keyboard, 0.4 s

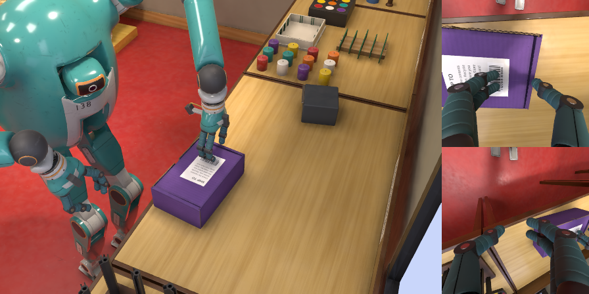R -314 808 692, 30 92 24, 49 -37 79, 35, tips 0 -27 146, 12 26 147, -12 26 147. L -21 838 896, 2 100 3, 49 -4 87, 54, tips 0 36 145, 12 -35 147, -12 -34 146. Base. Camera 933, 0 68 73, 100 1 0

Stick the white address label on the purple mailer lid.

L> a1 r4 s2 middle 0 -1 0
